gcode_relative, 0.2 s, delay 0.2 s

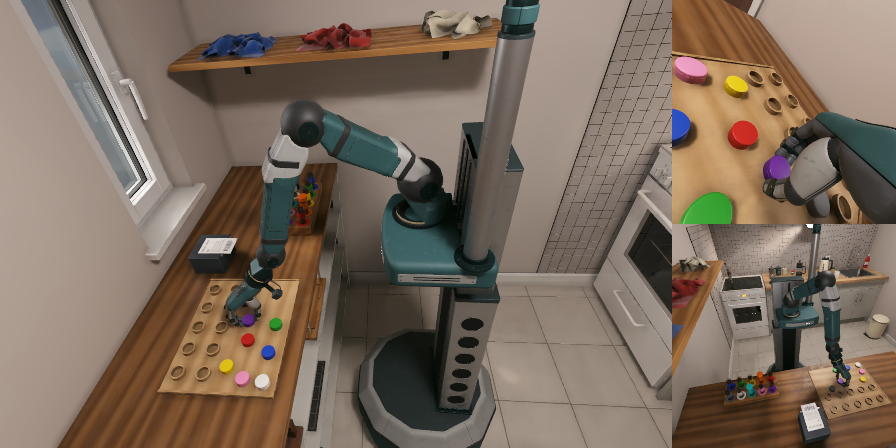R 537 214 24, 0 0 -100, 92 39 0, 29, tips 15 24 125, 21 68 125, 4 67 126. Base. Camera 118 817 870, 16 -76 -62, -99 -13 -10

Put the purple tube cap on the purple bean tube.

G91 G1 X-0.5 Y-23.8 Z21.8 A0.0 B0.0 C-2.3 S14.3
